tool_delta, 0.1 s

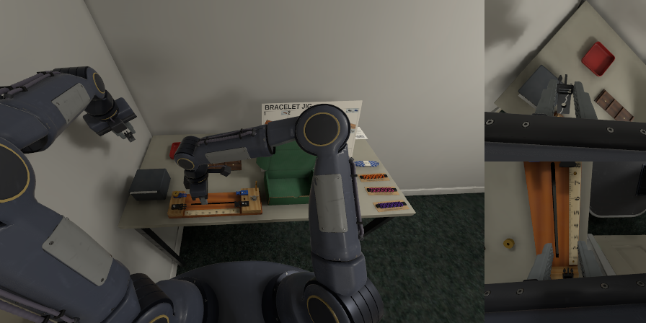R -133 577 324, 0 100 0, 12 0 -99, 34. L -379 404 463, -14 92 37, 77 -14 63, 23. Base. Head -3 50. Camera 689, 0 77 64, 100 0 0

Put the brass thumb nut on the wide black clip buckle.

R509492501500500448500 L500500500500500500477
